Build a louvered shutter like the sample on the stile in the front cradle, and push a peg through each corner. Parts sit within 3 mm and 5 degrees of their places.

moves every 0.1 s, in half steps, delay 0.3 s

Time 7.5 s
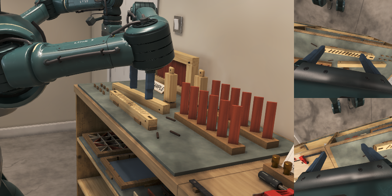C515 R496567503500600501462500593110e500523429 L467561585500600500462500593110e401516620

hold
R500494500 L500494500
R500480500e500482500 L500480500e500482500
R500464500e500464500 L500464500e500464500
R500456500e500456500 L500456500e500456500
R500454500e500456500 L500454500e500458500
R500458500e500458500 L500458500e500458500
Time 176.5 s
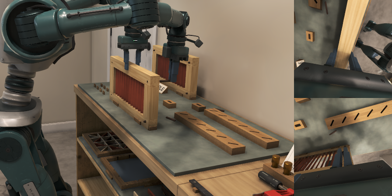C515 R524575578496600498542500409007e495512510 L485574611500600500409500458035e450501675

R496500497
R496500497
R496500497
hold
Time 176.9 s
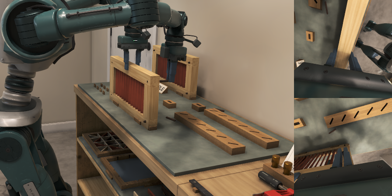C515 R522575577496600498542500409007e495511508 L485574611500600500409500458035e450501675

R498500500
R496500497
R496500497
R496500497
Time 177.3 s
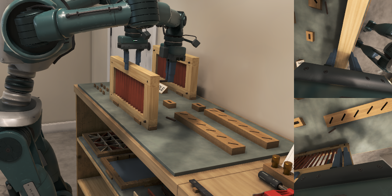C515 R521575576496600498542500409007e495511508 L485574611500600500409500458035e450501675

R496500499500500500500
R496500497
R492500497
R492502497
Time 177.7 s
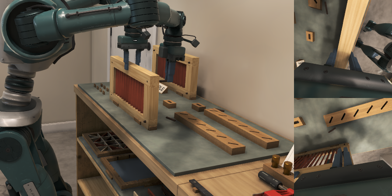C515 R520575576496600499542500409007e495511507 L485574611500600500409500458035e450501675

R494502497
hold
hold
R488500496500500500500
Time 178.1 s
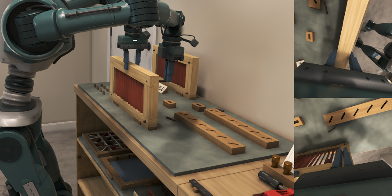C515 R520575575497600499542500409007e495511506 L485574610500600500409500459035e450501675

R483500494
R479500491500500500500
R477502491500500500500
R475502488
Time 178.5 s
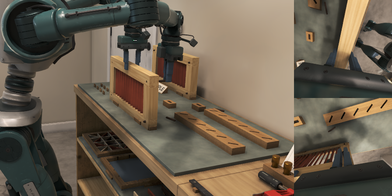C515 R519574575498600500542500409007e495510505 L485574610500600500409500459035e450501675

R477502489
R483502494
R486502496497498504500
hold
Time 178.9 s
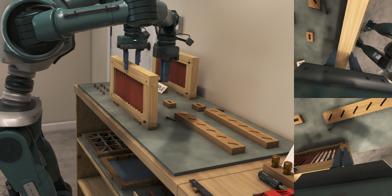C515 R516574573500600501541501409007e494510502 L485574610500600500409500459035e449501675

R490502497
R492502497500500502510
R496502497
R502500500500500500500
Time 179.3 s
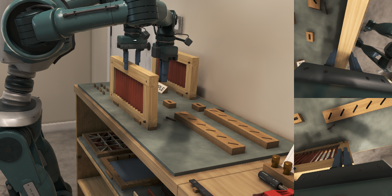C515 R515574573500600500542500409007e494510502 L485574610500600500409500459035e449501675

hold
hold
hold
hold
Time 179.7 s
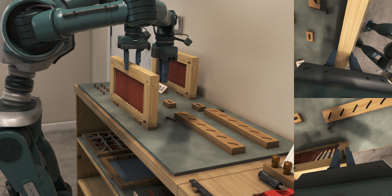C515 R515574573500600501542500409017e494510501 L485574611500600500409500458035e450501675

hold
R515502508498500502500
R530504514497500504500
R534504517497500506500
R530504514499498506500
R519502511
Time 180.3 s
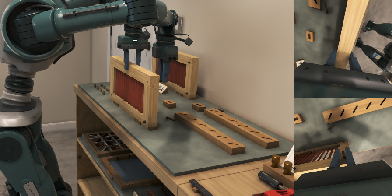C515 R517574574499600500542500409017e495511505 L485574611500600500409500458035e450501675

R506502503500500500500
hold
hold
hold
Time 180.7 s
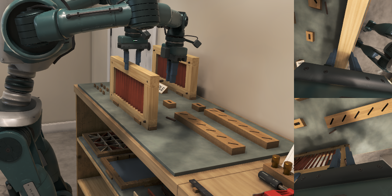C515 R523575577496600499543501410017e495512509 L485574611500600500409500458035e450501675

R502498500500500500483
hold
R500500500
hold
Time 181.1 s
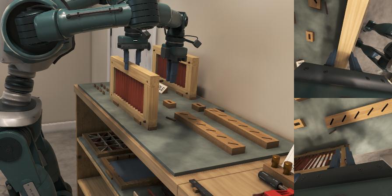C515 R522575577496600499542501409016e495512509 L485574611500600500409500458035e450501675

R494500497
R483500492
R473500488
R471500488
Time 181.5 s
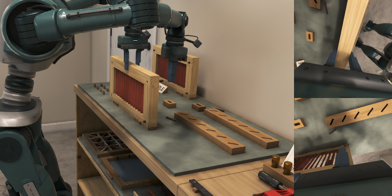C515 R522575577496600499542501409000e495512509 L485574611500600500409500458035e450501675

R471500488
R472500486
R466502485
R468502485
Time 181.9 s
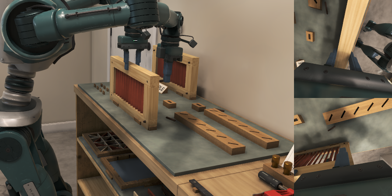C515 R517575574497600499542500409000e495511504 L485574610500600500409500459035e450501675

R473502490
R483502494
hold
hold
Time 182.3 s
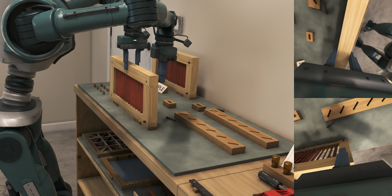C515 R513575572498600500542501409000e494510500 L485574610500600500409500459035e449501675

R504502503 L502500500500500500500
R515502506 L500500500500500500515
R515500506
hold
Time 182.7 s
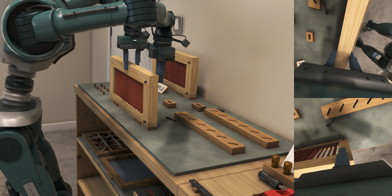C515 R512575572497600499542501409000e494511501 L485574610500600500409500459035e449501675

hold
hold
hold
R523498507500500498500 L500476500
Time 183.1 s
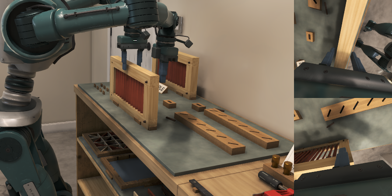C515 R514575573496600499542501409000e494511502 L485574610500600500409500459050e449501675

R546494506503498496500e502496516 L504452499
R546482472503486496500 L525444495500498500500
R534468434500472498500 L548450491500496500495
R511464411500462498500 L573482484500492500500
R485466403502454500500 L589520482498488500494
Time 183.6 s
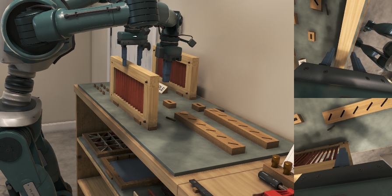C515 R520574573497600500545501410000e494510503 L486567610500600500409500459050e449498674

R464470408502448500500 L583556483498486500500e545530454
R450474412500444498500 L567580483498484498496
R439478417500442498500 L549596483498482498500
R433482420500442500500 L539604481498482498500
